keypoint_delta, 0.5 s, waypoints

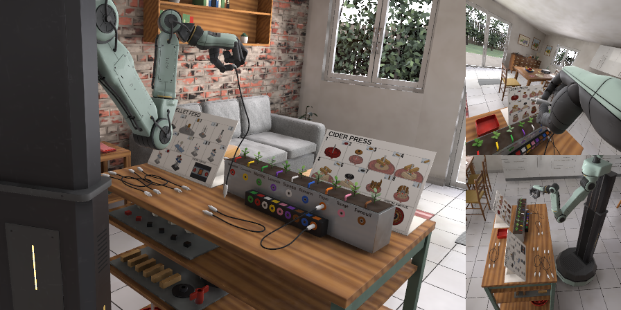R 16 116 1439, 44 85 30, 90 -43 -11, 0, tips 20 41 129, 25 67 131, 8 55 75, -13 52 67. Base. Camera 1468, 2 28 96, 100 -5 0

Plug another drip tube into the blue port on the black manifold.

R500500500504498499496502500t501510496i502490495m500499500r500500500 B500500500
